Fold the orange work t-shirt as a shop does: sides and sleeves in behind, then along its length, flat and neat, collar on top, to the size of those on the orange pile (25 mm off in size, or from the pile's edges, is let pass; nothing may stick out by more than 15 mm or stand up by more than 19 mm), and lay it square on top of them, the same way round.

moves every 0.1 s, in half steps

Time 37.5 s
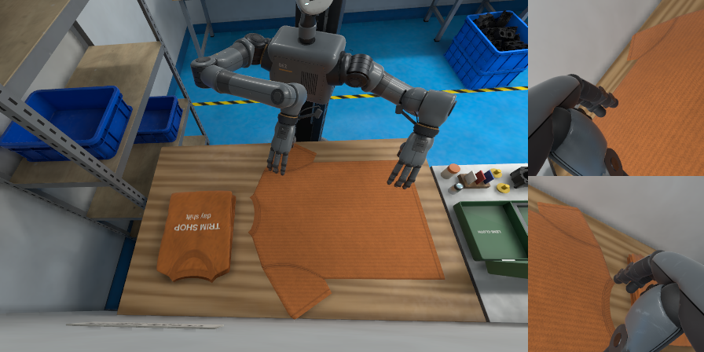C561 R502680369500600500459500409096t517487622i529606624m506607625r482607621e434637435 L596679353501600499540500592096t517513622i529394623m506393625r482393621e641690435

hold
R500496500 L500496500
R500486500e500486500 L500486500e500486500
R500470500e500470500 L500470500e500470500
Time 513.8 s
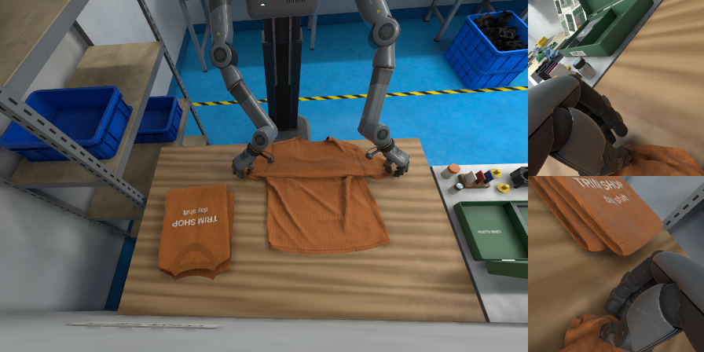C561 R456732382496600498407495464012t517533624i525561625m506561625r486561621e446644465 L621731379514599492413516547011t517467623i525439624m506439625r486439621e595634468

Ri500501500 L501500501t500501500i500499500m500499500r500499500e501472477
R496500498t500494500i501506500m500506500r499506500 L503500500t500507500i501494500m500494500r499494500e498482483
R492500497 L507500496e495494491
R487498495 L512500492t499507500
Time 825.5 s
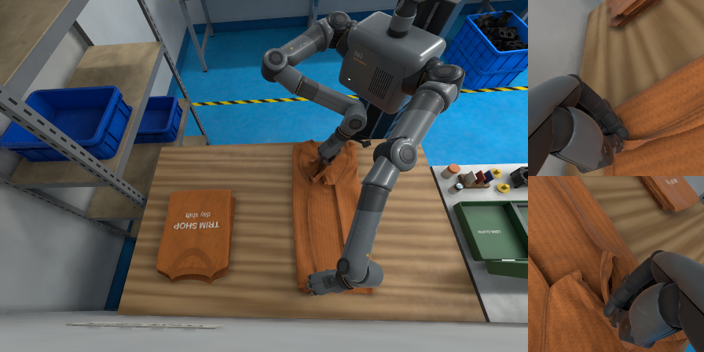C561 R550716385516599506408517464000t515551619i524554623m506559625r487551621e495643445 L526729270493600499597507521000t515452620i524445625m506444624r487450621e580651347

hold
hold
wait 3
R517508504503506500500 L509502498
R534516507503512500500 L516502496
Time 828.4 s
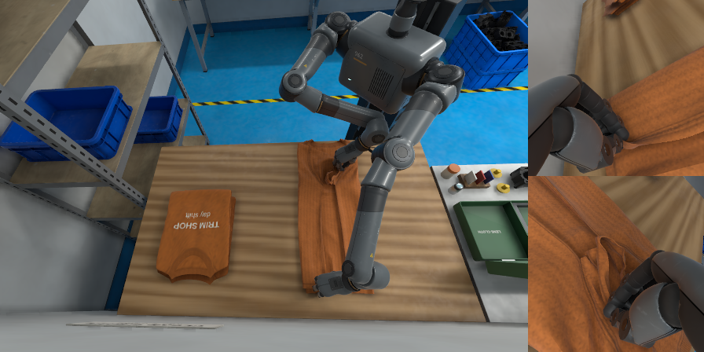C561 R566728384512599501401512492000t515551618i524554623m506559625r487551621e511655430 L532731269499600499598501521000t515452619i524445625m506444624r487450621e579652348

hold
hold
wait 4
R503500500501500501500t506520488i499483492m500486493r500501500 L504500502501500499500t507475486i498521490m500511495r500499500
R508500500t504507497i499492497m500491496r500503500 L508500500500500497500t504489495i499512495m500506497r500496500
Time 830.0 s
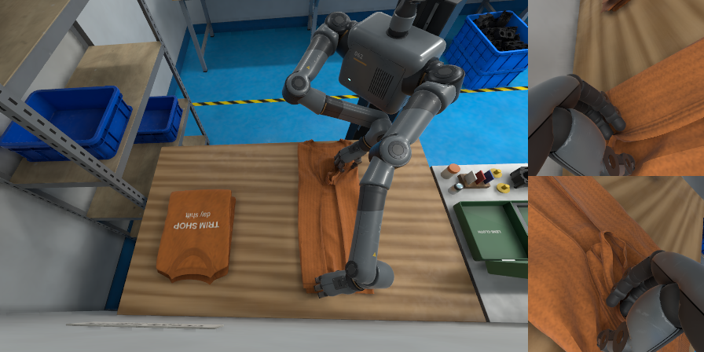C561 R570728384511599501401511492029t517524624i526570625m506570625r485570621e514656428 L536731269502600500598498522029t517476623i526431624m506431624r485431621e578652350

R513500499500500497500i500501500 L507494499
R514502501 L511500500
R514504501 L513502499
R514504501 L510500502
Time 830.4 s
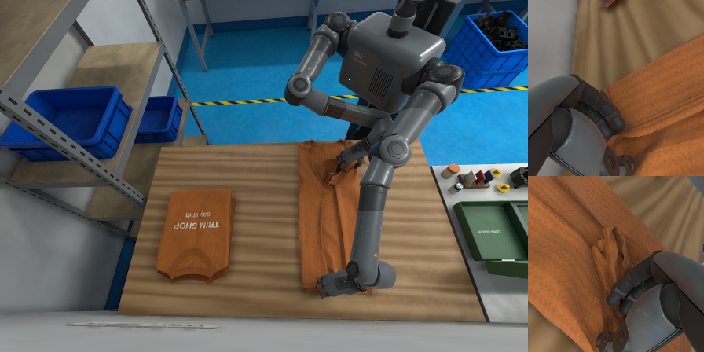C561 R573729384512599501401512493031t517523624i526570625m506570625r485570621e516657427 L538730269503600501598497522030t517477623i526430624m506430624r485430621e577652350

R508492500 L508492500
R501476501t500499500i500501500m500501500r500501500e499482496 L504478502t500501500i500499500m500499500r500499500
R492454500500494500500e487446495 L504452502500496500500
R483434496500488500500t500498500i500502500m500502500r500502500e483422496 L505430506500492500500t500503500i500497500m500497500r500497500
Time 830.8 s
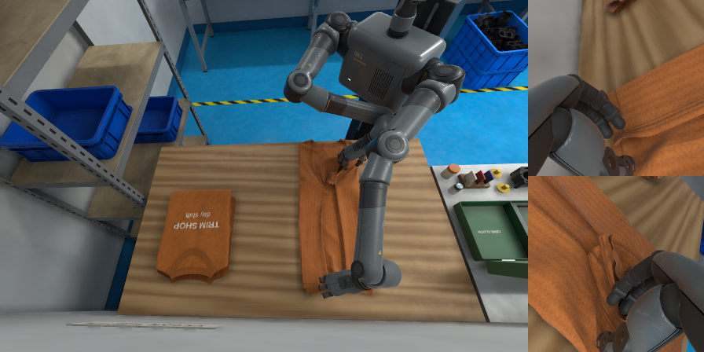C561 R573724384512599501401512491032t517523624i526571625m506571625r485571621e515652426 L539725270503600501597497523031t517477623i526429624m506429624r485429621e575648352

R469426499501480504500t500498500i500502500r500502500e477402502 L512418516499488499500
R457428501500476508500t500498500i500502500e471402516 L519420529499488499500t500503500i500497500m500497500r500497500
R441434500497474508500t500497500i500503500m500503500r500503500e460420534 L522422539500486500500t500503500i500498500m500497500r500497500
R433448501498474507500 L521430543501484499500m500498500
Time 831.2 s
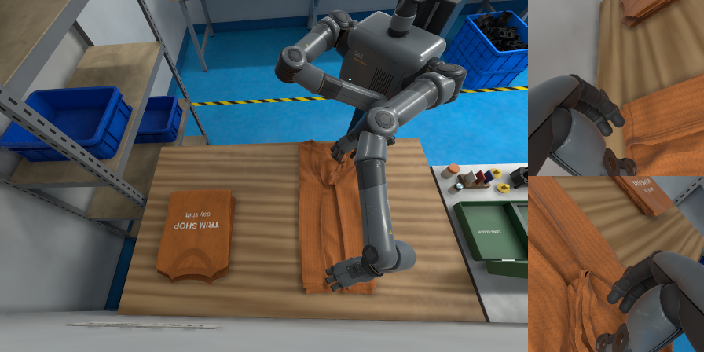C561 R562706384507600502404507471037t517520624i526574625m506574625r485574621e509632430 L544706276503600500594497533039t517481623i526426624m506425624r485425621e565636362

R456472502500484506500 L513460529501488499500
L504488510
R500500497
hold
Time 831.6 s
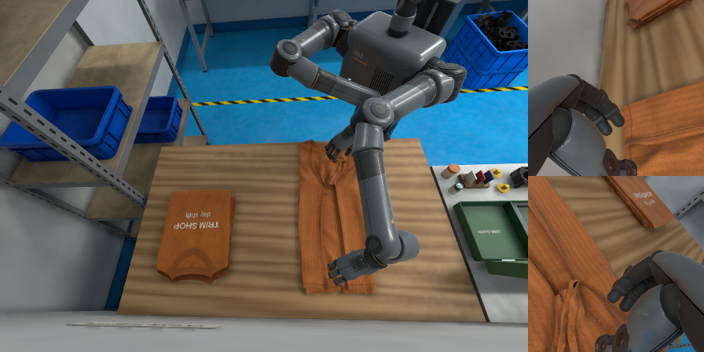C561 R558704384505600502406505467040t517519624i526575625m506575625r485575621e505628434 L545703279503600501593497537040t517482623i526425624m506425624r485425621e562632367

R500500500
hold
L497498503
R499502501 L499498501
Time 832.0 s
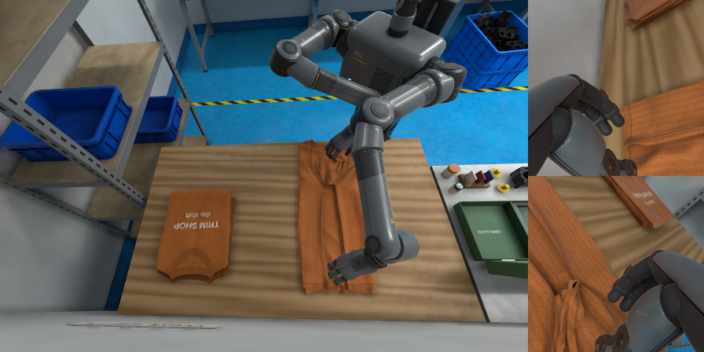C561 R558704384505600502406505467040t517519624i526575625m506575625r485575621e505628434 L544703279503600501593497537040t517482623i526425624m506425624r485425621e562632367

hold
hold
L499498501
hold
R496500496501502499500t500498500i500501500m500501500r500501500
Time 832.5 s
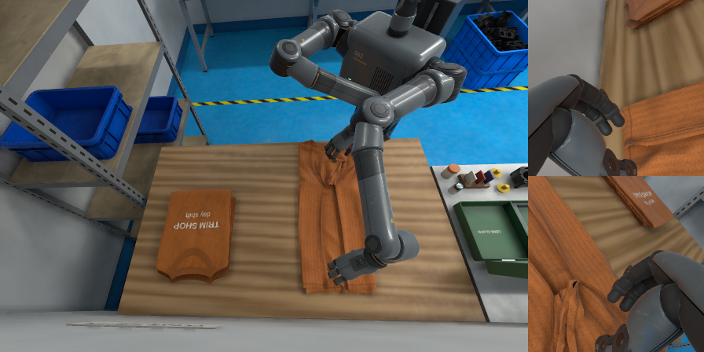C561 R558704384505600502406505467040t517519624i526575625m506575625r485575621e505629434 L544703279503600501593497537040t517482623i526425624m506425624r485425621e562632368

R482500486502510496500
R468504477502518493500t500497500i500503500m500503500r500503500
R459508473502520490500t500497500i500504500m500503500r500503500
R457512471502522490500t500497500m500503500r500503500
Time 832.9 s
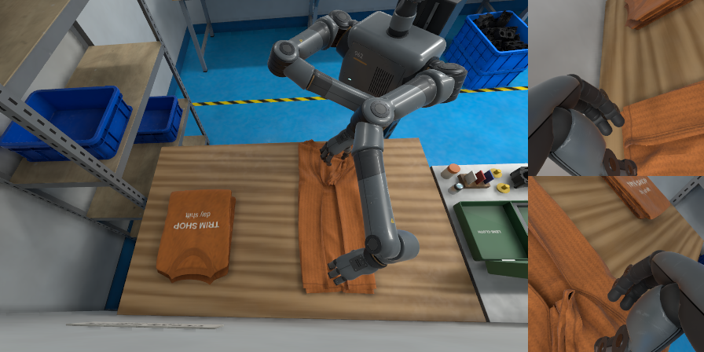C561 R552705380510599502403510478045t516516624i526577625m506578625r485578621e502630437 L544703279503600501593497537040t517482623i526425624m506425624r485425621e562632368

R462514473502520490500t500496500i500504500m500504500r500504500
R468520477500518492500
R475524482500514494500t500496500i500503500m500503500r500503500
R484530488500510497500r500502500
